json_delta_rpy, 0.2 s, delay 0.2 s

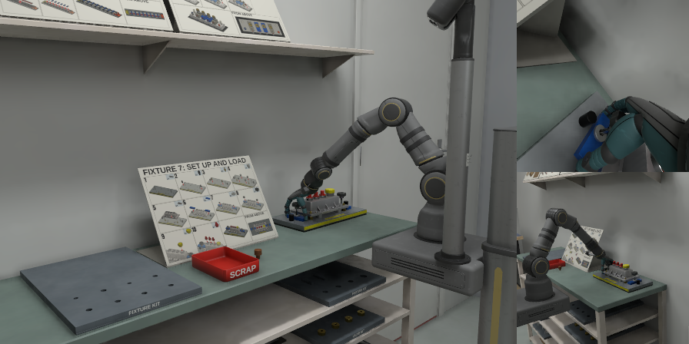R 550 118 35, 2 -6 -100, 100 6 2, 75, tips 13 -5 104, 18 82 105, 4 83 105. Base. Camera -618 1314 463, 75 -65 -16, -66 -75 -1

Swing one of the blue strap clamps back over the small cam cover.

{"arm": {"position": {"x": -1.0, "y": 0.4, "z": 7.3}, "rotation": {"roll": 0.1, "pitch": -0.4, "yaw": 0.0}, "grip": 0.74}}
